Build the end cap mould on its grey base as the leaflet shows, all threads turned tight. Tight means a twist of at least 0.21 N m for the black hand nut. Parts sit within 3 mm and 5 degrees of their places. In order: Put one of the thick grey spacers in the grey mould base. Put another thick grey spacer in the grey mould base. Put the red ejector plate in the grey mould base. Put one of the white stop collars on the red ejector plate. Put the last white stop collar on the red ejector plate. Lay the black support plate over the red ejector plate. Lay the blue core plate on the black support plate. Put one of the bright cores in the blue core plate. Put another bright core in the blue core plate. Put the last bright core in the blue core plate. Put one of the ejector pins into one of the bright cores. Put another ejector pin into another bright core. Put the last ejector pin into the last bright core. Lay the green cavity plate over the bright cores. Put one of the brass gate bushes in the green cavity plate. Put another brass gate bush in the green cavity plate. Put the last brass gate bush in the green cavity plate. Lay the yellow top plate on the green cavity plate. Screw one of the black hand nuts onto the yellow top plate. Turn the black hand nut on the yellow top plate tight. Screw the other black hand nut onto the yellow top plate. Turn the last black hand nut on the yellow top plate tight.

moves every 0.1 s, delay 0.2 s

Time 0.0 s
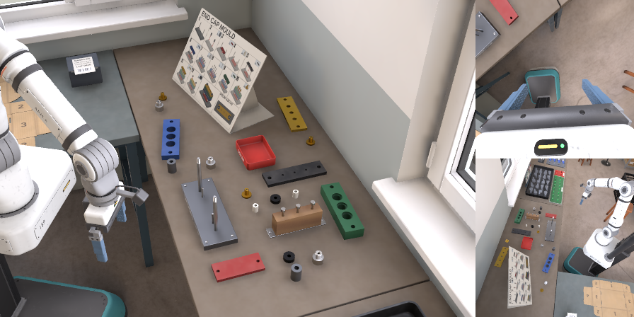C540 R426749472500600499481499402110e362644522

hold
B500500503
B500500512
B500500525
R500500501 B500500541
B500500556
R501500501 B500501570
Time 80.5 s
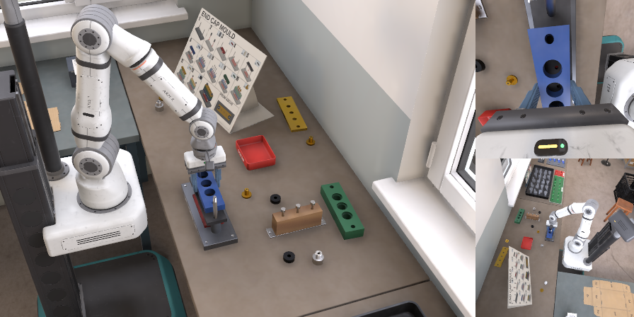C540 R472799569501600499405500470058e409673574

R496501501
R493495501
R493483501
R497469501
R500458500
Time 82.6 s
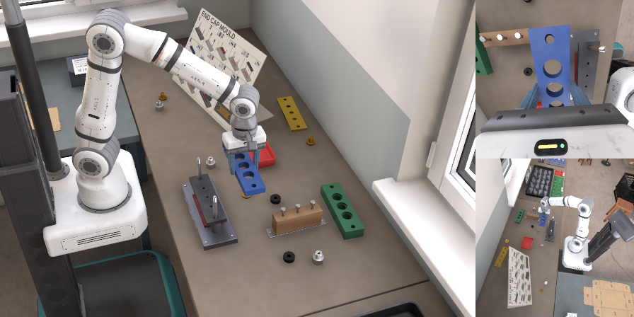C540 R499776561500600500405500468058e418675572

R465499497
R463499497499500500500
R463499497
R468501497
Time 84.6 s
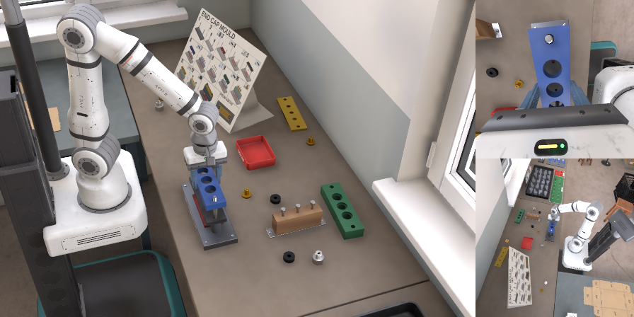C540 R473789559500600499405500469058e401672574

R499518500
R500511500
R500505500
hold
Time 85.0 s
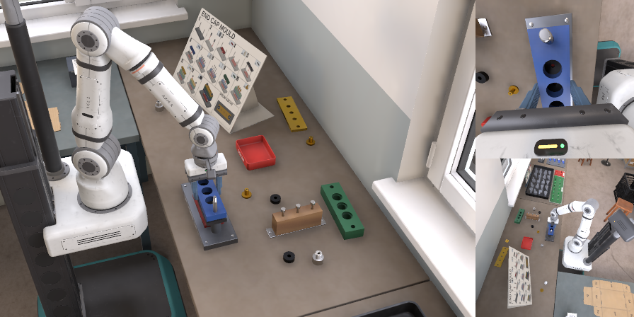C540 R473799559500600499405500469058e409673572

hold
hold
R500501500500500500512
hold
hold
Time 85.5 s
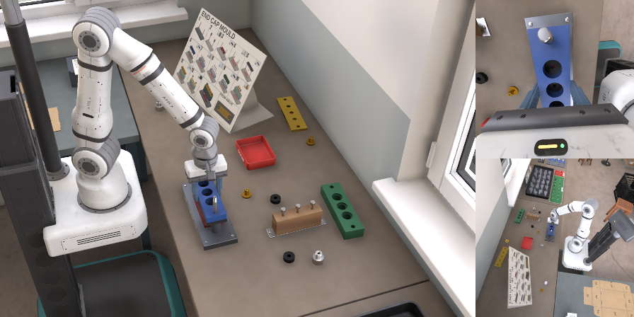C540 R473799559500600499405500469058e411673572

hold
R499494500
R500484500
R500471501500500500473
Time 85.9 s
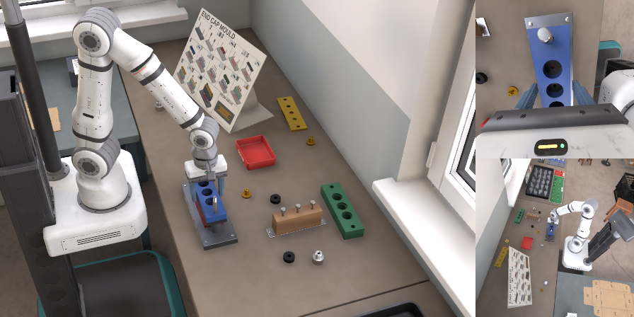C540 R473800559500600499405500469070e411673572

R500459503
R500456513
R500463528
R500474542
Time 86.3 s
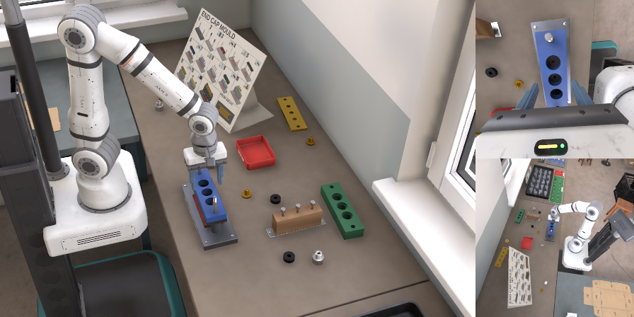C540 R473786560501600499405500469062e402672574

R500484549
R500491552
R500496553
R500501553501500501500
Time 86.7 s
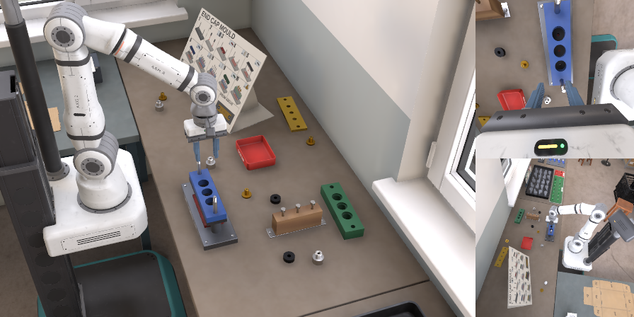C540 R473776578501600499405500469043e392672575

R500507552
R500517549
R500529543
R500539533
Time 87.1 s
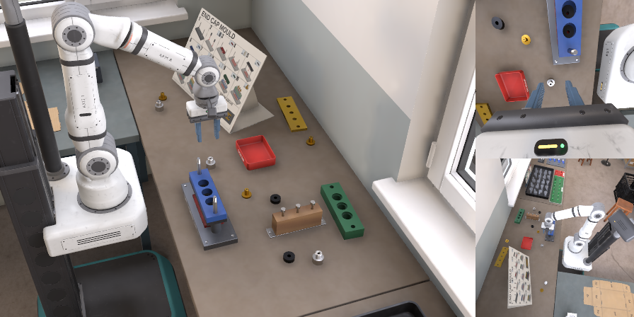C540 R473777600500600499405500469043e396672576

R500546522
R500544513
R500536506
R499523502
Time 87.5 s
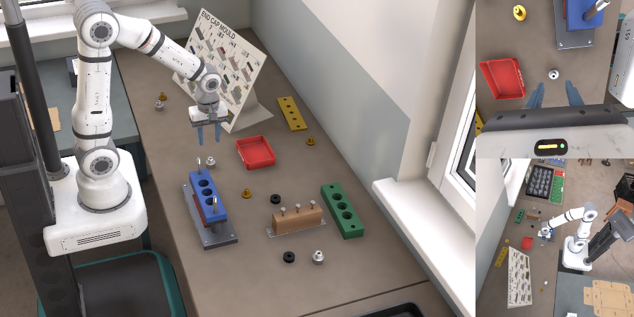C540 R473793612500600499405499469043e408673582

R499510500
hold
hold
hold
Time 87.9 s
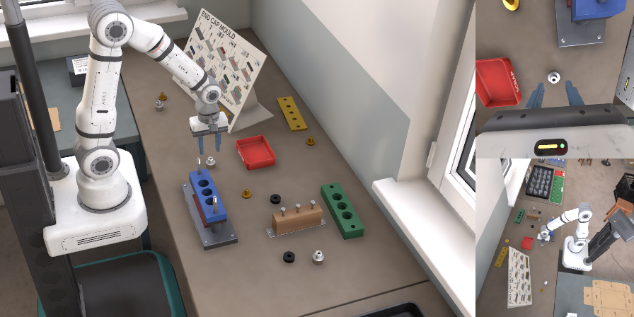C540 R473802613500600500405500469043e416675586

R501506501
R501513501
R501518501
R501519500
R500517500
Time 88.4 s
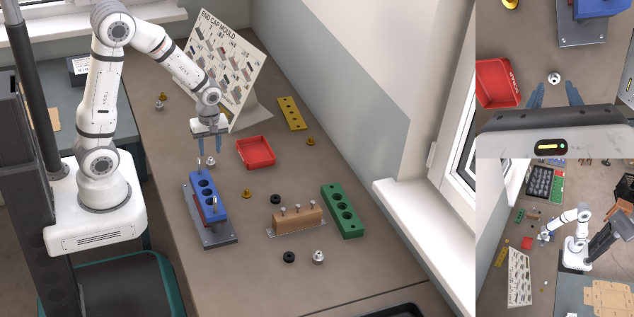C540 R473804613500600500405500469043e418676587

R500513500
R499507500
hold
hold
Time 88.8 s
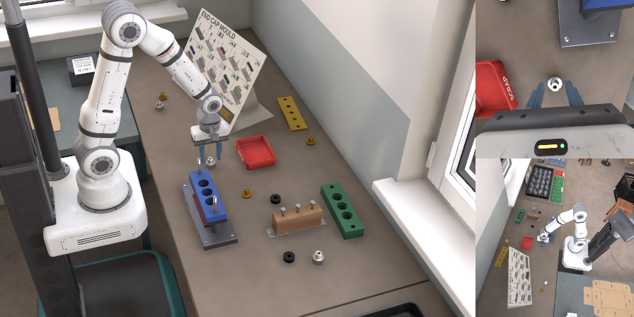C540 R473811613500600500405500469043e424678590

hold
R500500500500500500460
R500500500500500500460
R500500500500500500460
hold
R500499500500500500467
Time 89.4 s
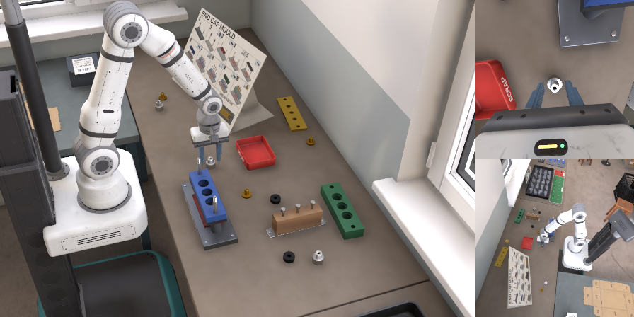C540 R473812613500600500405500469042e425678590

hold
hold
hold
R500494500
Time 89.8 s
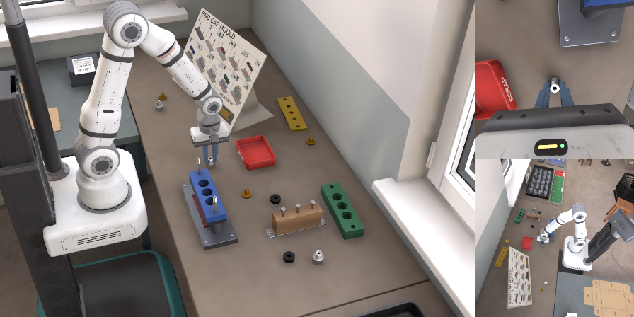C540 R473812614500600500405500469019e425678590

R501484499
R503472492
R506463482
R509461472
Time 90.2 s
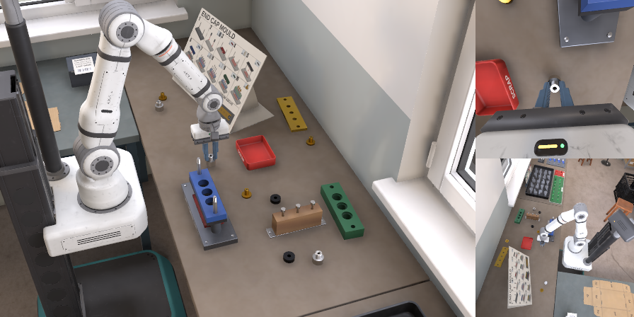C540 R474808613500600500405500469018e422677589

R512464465
R514469459500500500500
R515472456
R511476454
